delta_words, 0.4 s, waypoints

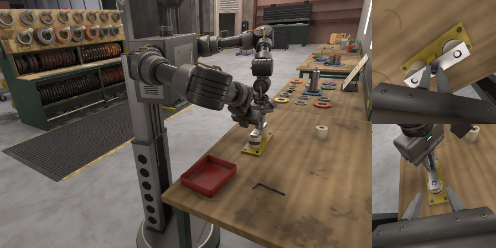R 263 434 943, 39 71 59, 83 0 -55, 56. L 332 488 1048, 0 100 0, -99 0 -15, 15. Base. Camera 592, -3 40 92, 100 7 0

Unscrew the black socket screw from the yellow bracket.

R right 0 L right 1 up 1 near 1 ccw 54 close 15
